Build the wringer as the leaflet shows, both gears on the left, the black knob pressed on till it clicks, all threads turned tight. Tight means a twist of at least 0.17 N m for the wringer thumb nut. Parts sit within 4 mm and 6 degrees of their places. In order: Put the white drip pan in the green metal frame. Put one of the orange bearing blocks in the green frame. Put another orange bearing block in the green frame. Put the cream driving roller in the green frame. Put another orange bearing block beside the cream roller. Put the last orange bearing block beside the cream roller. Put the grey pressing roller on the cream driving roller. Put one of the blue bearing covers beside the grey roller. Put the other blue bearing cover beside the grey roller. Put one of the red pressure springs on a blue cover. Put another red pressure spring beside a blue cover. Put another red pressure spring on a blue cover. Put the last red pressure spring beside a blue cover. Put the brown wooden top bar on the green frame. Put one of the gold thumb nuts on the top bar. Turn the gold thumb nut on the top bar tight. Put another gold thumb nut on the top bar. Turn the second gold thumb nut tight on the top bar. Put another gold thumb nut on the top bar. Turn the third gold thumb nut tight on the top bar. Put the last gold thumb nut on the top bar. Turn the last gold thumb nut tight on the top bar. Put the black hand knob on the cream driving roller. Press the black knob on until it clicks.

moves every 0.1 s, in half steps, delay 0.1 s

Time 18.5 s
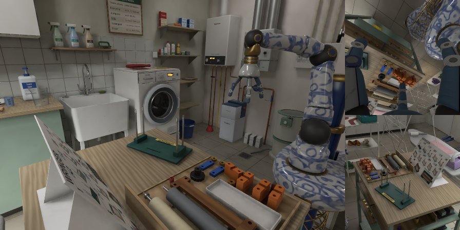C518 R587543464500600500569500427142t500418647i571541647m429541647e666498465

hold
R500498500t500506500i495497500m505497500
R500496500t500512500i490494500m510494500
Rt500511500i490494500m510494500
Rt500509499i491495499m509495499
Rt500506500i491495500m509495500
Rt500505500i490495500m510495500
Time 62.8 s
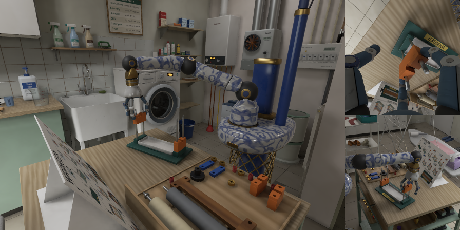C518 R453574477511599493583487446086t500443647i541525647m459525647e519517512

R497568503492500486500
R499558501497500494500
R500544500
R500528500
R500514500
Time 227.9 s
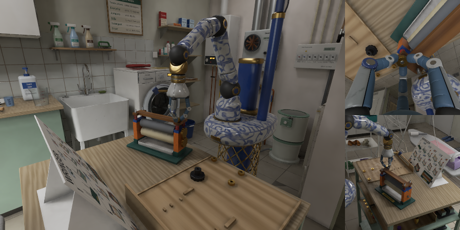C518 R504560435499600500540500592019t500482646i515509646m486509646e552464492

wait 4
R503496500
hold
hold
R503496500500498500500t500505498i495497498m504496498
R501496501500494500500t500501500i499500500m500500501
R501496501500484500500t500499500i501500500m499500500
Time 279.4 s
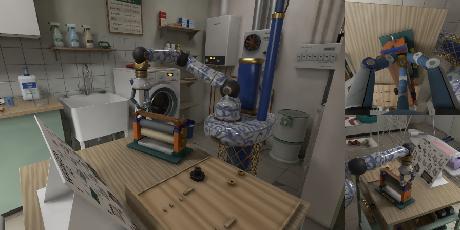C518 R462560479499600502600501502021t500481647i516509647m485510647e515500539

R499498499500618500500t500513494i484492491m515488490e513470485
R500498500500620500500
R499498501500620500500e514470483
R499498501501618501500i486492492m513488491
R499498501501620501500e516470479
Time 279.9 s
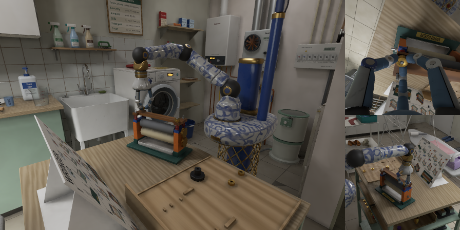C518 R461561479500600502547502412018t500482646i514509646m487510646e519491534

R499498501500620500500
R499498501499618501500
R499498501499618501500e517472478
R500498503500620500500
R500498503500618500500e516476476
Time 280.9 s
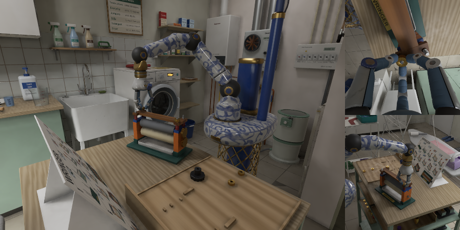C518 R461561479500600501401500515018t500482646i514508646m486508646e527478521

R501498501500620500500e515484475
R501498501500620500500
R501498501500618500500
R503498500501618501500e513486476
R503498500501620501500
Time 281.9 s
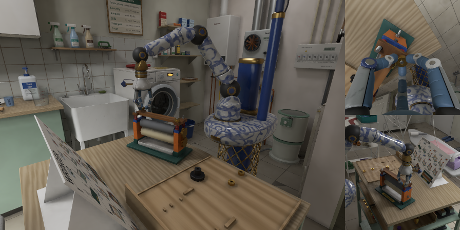C518 R462560479499600501568500573018t500481646i514508645m486508646e533472508

R499498499500522500500
hold
hold
R500496500t500510496i491493495m510491494
R500496500500494500500t500503498i497498498m503497498
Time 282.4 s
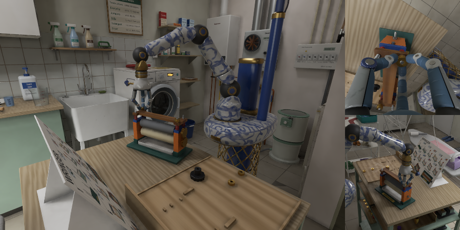C518 R462560479499600501580500560019t500481646i514508646m485508646e533472507

R500496500500482500500t500499500i501500500m499500500
R500496500500466500500t500499500i501501500m499501500
R500498500500436500500t500498500i502500500m499501500
R500500500500406500500t500498500i502500500m498501500e493506521
R500500500500392500500t500495500i505502500m495503500
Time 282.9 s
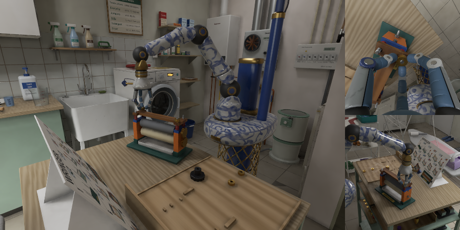C518 R462560479499600501545499589024t500479646i516510646m483509647e533473510

R500498503500388500500i506503500m495503500
R499500501500388500500t500497500i505502500e490510527
R499500501500388500500
R499500501499388499500m499501500
R500500500500390497500e485514525
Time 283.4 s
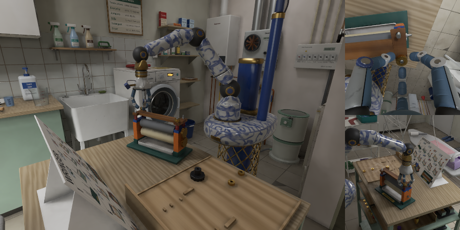C518 R461560479499600501446499584034t500475646i522512646m478512647e530475516

R500500500500390500500
R499500499500388500500
R499500499500388500500e484518527
R499500499500388500500
R500500500500390500500e484522529
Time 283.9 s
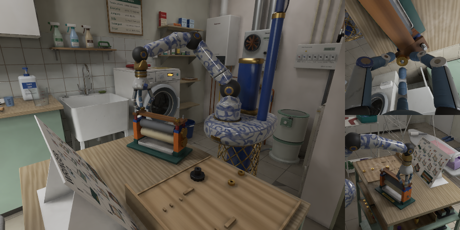C518 R461560479499600501400500496035t500475646i522512646m478513647e527479523

R501500499501390499500
R500500500501388499500
R500500500500388500500e483524525
R501500499500388500500
R500500500501388499500
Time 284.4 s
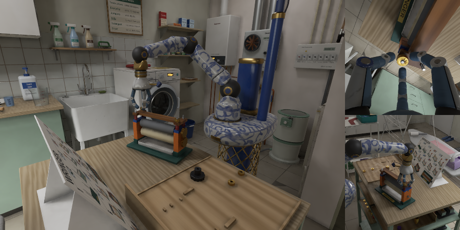C518 R461560479499600501453501412035t500475646i522512646m478513647e523485530

R500500497501390499500e481528521
R501500499499390499500
R501500501499388499500
R501500499500388500500e483530519
R501500499501388501500
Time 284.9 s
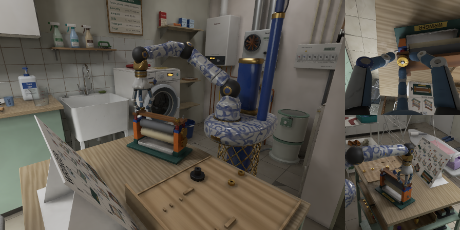C518 R461560479500600501552501415035t500475646i522512646m478513647e518493536

R500502500500388500500
R501500501500388500500e484534515
R500500500500388500500
R501500501500390500500
R501500501500388500500e486530511
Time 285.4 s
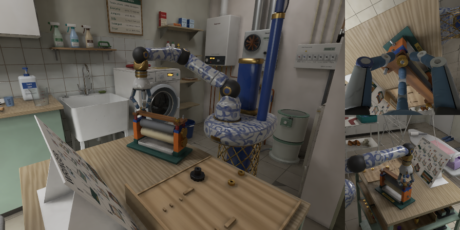C518 R462560479499600501600501502035t500475646i522512646m478513647e514501540

R500500500500390500500
R500500500501398499500
R500500500500434500500e490518504
R500500500500474500500
R501500501
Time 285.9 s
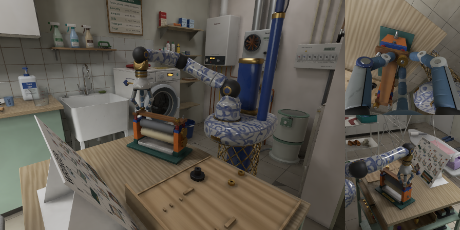C518 R461560479499600501575500567035t500475646i522512646m478513647e512506541

hold
hold
hold
R500500500500502500500t500504500i496498500m505497500
R500500500500504500500
R500500500500506500500t500504500
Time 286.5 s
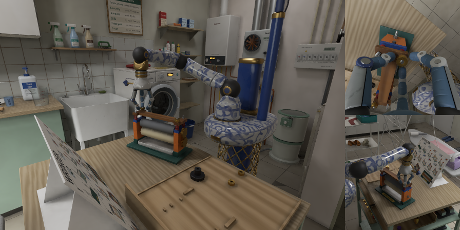C518 R462560479499600501576500566029t500477646i520511646m481511647e512506541

R500500500500512500500t500504500i496498500m505497500
R500500500500528500500t500504500i496498500m505497500
R500498500500548500500t500504500m505497500
R499498499499578501500t500499500i496498500m500500499e507482493
R499500499500604503500t500501500i499500500m502498499
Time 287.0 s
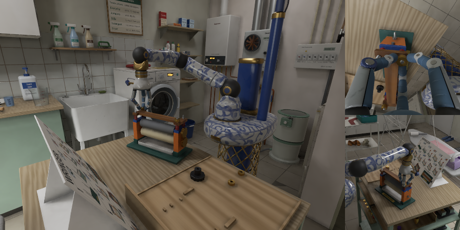C518 R462560479499600501594500533021t500481647i516509647m485510648e513503540

R500500500500616500500t500506497i493496496m508493495e513472490
R500500500500618500500t500511495i488494493m515489492
R499500499500618500500t500515493i483492490m518488489e513472485
R499498499500620500500t500513494i484492491m517489490
R499498501500620500500
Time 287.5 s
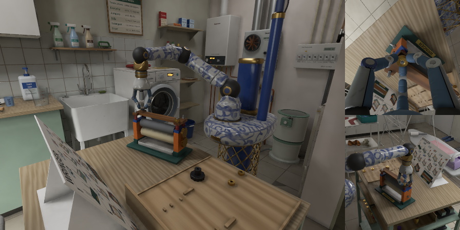C518 R461561479499600502580501440019t500482646i516507646m487509647e517495537

R499498501500618500500i483494491m516488490e514470483
R499498501500618500500
R499498501500618500500m515487490e516472479
R500498500501620501500
R499498501500620500500e516472476
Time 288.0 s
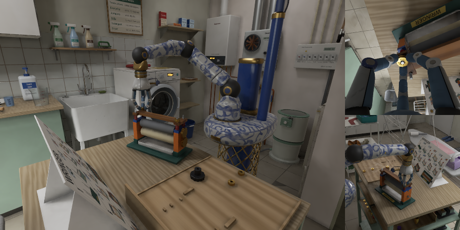C518 R461561479500600502483501402018t500482646i516507646m487510647e521487531

R499498501499618501500
R499498501500618500500e516476476
R499498501500618500500i482495491
R499498501500620500500
R500498503500620500500e517480475
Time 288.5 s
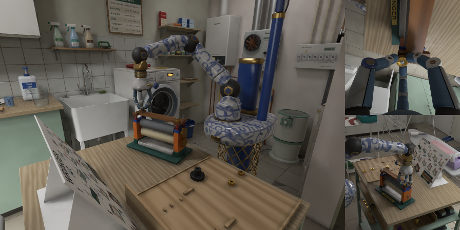C518 R461561479500600501404500471018t500482646i516507646m487509646e526480524

R500498503500618500500
R500498503501618501500e516482476
R501498501501618501500i482496492m515487491
R501498501500618500500
R501498501499620501500e515486475
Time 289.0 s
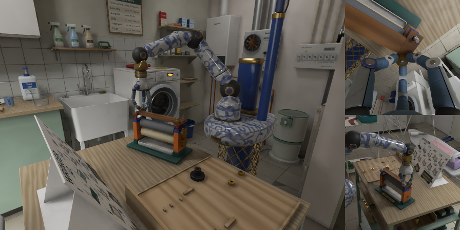C518 R461561479500600501431499573018t500482646i515507646m486509647e530476516

R501498501500620500500
R501498501500620500500
R501498501501618501500e512490478
R503498500501618501500
R503498500500612500500
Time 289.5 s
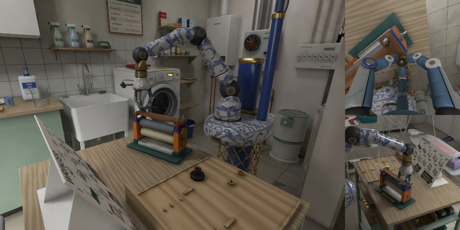C518 R461560479499600501544500590018t500482646i514508646m485508647e532473510

R501498499500600500500
R501498499500560500500
R500498500500522500500
Rt500511495i486496493m515489491
Rt500509496i489498495m512491493
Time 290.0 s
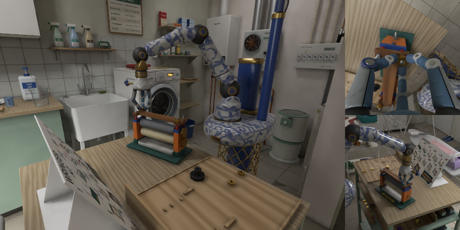C518 R461560479499600501581500559019t500482646i514508646m485508647e533472507

Rt500507497i492498496m509493495
R501498499500498500500t500502499i497499499m503498499
R501498499500494500500t500499500i500499500m499500500
R500498500501482501500t500499500i501500500m499500500e498500510
R500498500500466500500t500498500i501501500m498501500
R501500501500434500500i501501499
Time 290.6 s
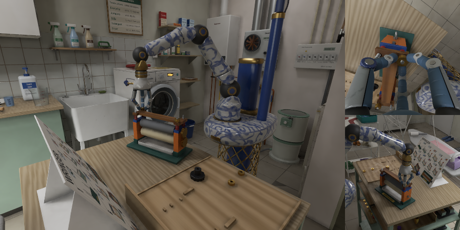C518 R462560479499600501575500566023t500480647i516509647m483509648e533472508

R501500501500402500500t500495499i505503499m494504499
R500500500500384500500t500496500i505503500e492508524
R499500501500380500500m496503499
R499500501500382500500
R500500500500382500500e488512528
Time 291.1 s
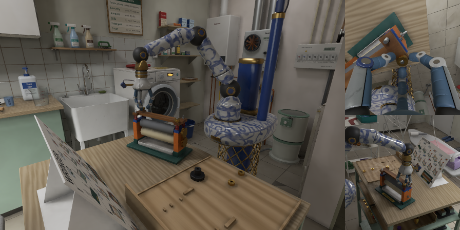C518 R461560479499600501490499599034t500475646i521512646m478512647e531474514

R499500501500382500500
R499500501500382500500i501500500
R499498499501382499500e484516527
R499500499501382499500
R497500500499384499500
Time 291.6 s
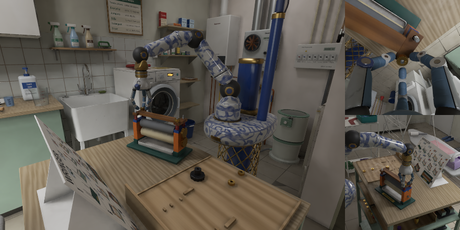C518 R461560479499600501407499536035t500475646i522512646m478513647e528478521

R500500500499382499500e484522529
R501500499500382500500
R500500500500382500500e481524529
R501500499501382499500
R499500499500382500500e481528527
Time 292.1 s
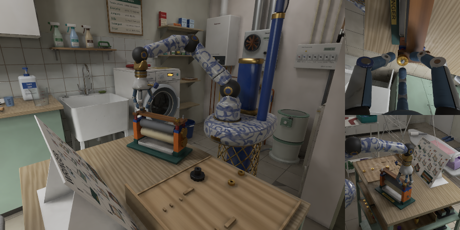C518 R461560479500600501425501433035t500475646i522512646m478513647e523484528

R500500497500382500500
R501500499500382500500e483530525
R501502499500382500500
R501502501500382500500
R501500501500382500500e483532519
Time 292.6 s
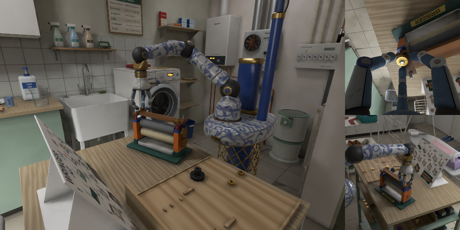C518 R461561479500600501525501403035t500475646i522512646m478513647e519491535

R501500499500382500500
R501500499500384500500e483534517
R503500500501384501500
R501500501501382501500
R500500500500388500500e486532514
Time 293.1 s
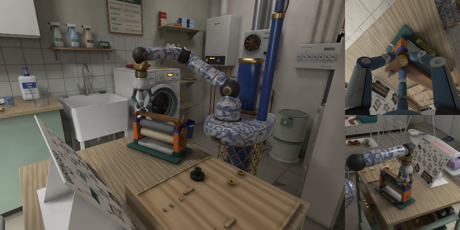C518 R462561479499600501598501478035t500475646i522512646m478513647e515500539

R500500500501430499500
hold
R501498499500496500500
hold
hold
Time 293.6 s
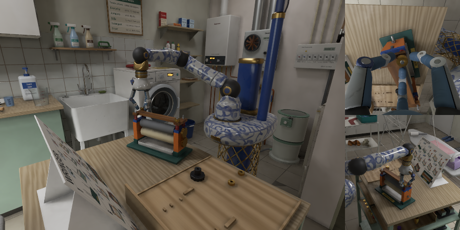C518 R462561479499600501598500521035t500475646i522512646m478513647e513503540

R500500500500502500500t500503500i498499500m502499500
R500500500500504500500t500505500i496498500m504498500
R500500500500508500500
R500500500500512500500t500505500i496498500m504498500
R500500500500528500500t500505500i496498500m504497500
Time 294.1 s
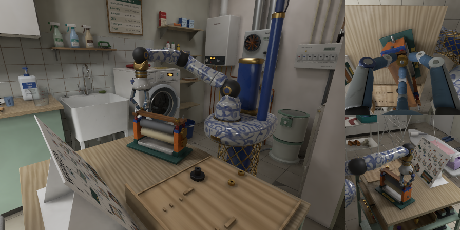C518 R462561479499600501599501516027t500479646i519511646m481511647e514502540

R500500500500548500500t500505500i496498500m504497500
R500500500500578500500t500499500i496498500m504497500e507482493
R500500500500604500500i499500500m505497500
R500500500500616500500t500508497i491495496m508495496e514470486
R500500500500618500500t500517493i483491490m516490490
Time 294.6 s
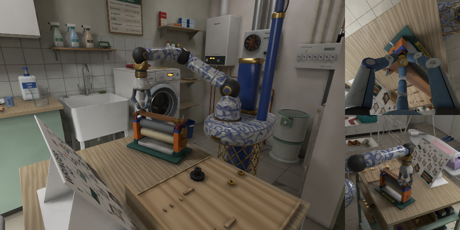C518 R461561479500600502587501451022t500480647i517509647m485509648e516496538

R499500501500618500500t500522489i475487484m523486483e516470482
R499498499500620500500
R499498499500620500500t500519490m522485484e516472479
R499498499499616501500i475490484
R500498500500600500500i474491484m520483485e514476483
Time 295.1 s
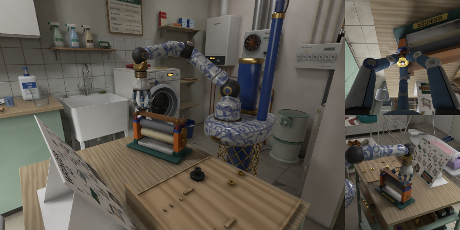C518 R461561479500600501496501400018t500484646i517506646m488510646e521488532

R500496500500584500500
R499496499500576500500t500516492i476494488m517484488
R500496500501574501500t500514493i478496489m514486490e510484485
R497498500500564500500i479497491m513486491
R499498501499554501500t500515492i477496488m515485489
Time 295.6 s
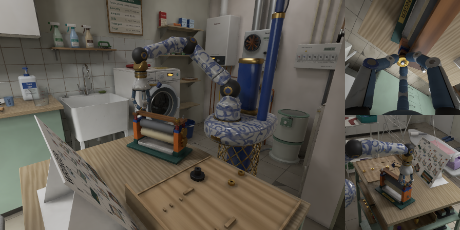C518 R461561479500600502429501430018t500483646i516506646m487510646e523484528

R499496501499548501500t500518491i475494486m518484487
R499498501500546500500t500519490i472493484m520483485
R499496501500546500500
R499496501501548501500i472494484e506492492
R499498501501548501500
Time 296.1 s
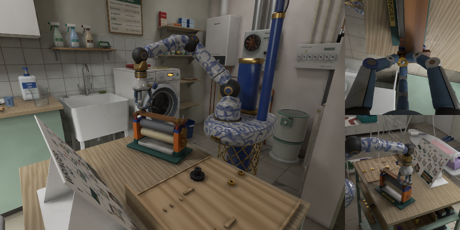C518 R461561479500600501405500468018t500483646i516506646m487510646e525481525

R499496501500544500500
R499496501500534500500i472495485m518481485
R499498501500522500500
R499498501500516500500i471496484m517479485
R499496501500516500500i475492485
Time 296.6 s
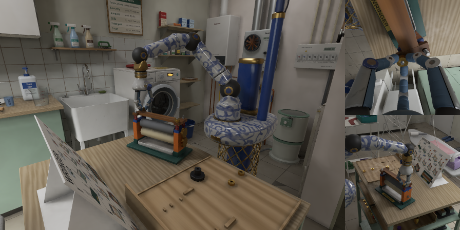C518 R461561479500600501400500498017t500483646i513510646m488511646e526480523

R499496501501518501500
R499496501500516503500t500520489i479488486m516480486
R500496500499516501500
R500498500500516500500
R500498500500516500500
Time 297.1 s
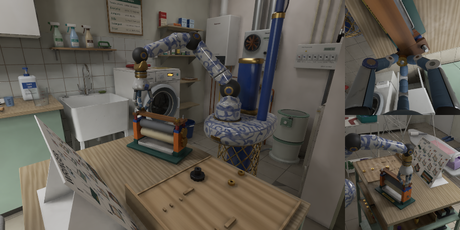C518 R461561479500600500401500513017t500482647i512511646m489510646e527479522

R500496500500516500500
R501496501500518500500t500521489i479488486m515479486
R500498500501518501500
R500496500501516501500
R500500500500498500500i479487486m514478487
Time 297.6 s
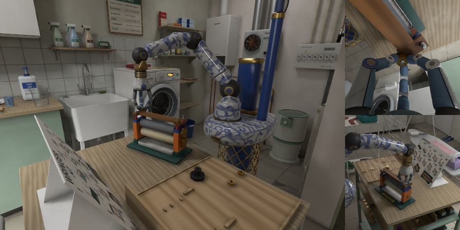C518 R461561479500600501404499527017t500482647i513510646m489510646e528478521

R500500500
hold
hold
hold
R503498500500514500500t500522488i480486486m514478486
R503496500500528500500
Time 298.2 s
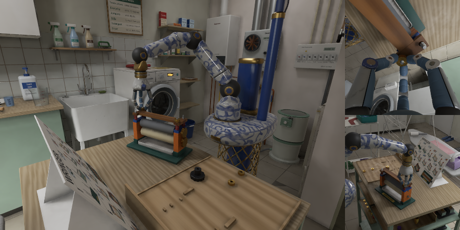C518 R461561479500600501403500525017t500482647i513510646m489510646e528478521

R503496500500534500500
R501496499500534500500
R501496499500526500500i479487486m512478487
R500500500500500500500
hold
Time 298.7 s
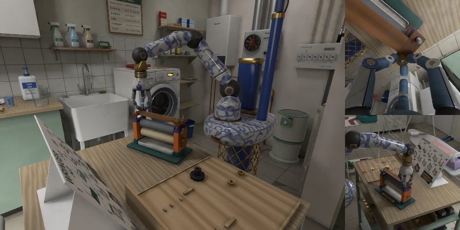C518 R461561480500600501412500547017t500482647i514509646m489510646e528477519

R501498499
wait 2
Rt501521489i480488488m512480488
Rt500511495i490494495m507492495
Rt500499500i499500500m500499500
Ri501500500m499500500
Rt500498500i501500500m498500500
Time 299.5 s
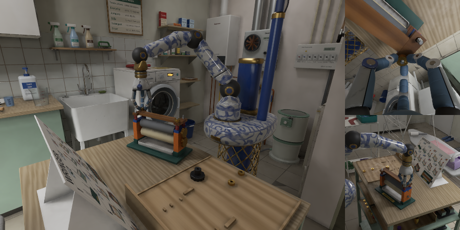C518 R461561480500600500410500544020t500481647i515510647m489511646e528477519

Rt500498500i501501500m498500500
Rt500497499i503501499m497500499
Rt500493500i507503500m490502500
Rt500495500m488502500
Rm492501500
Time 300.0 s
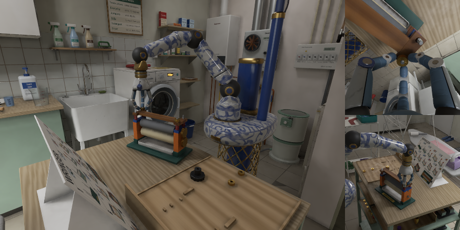C518 R461561479500600501410500544036t500474647i522513647m478513646e528477519

Rm497500501
hold
R500498500
R501488499
R503476497500498500500
R514470486500488500500
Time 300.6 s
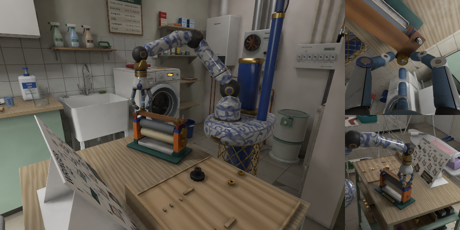C518 R462558479500600500410500544037t500474647i523514647m477513647e529476519

R529466472500476500500
R548472454500464500500
R562484438500452500500e524482491
R576492424500442500500e520486489
R587496414499434499500
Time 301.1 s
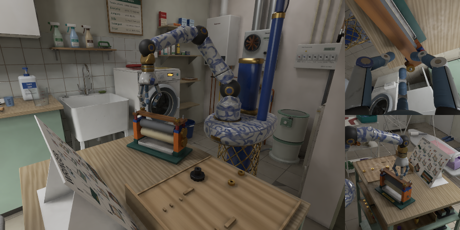C518 R475553465499600501400499508037t500474647i523514647m477513647e536471516

R591496407499428499500
R592496406500428500500
R591498407500428500500e498500474
R594498407500428497500e486506474
R592504408500428497500e481512466
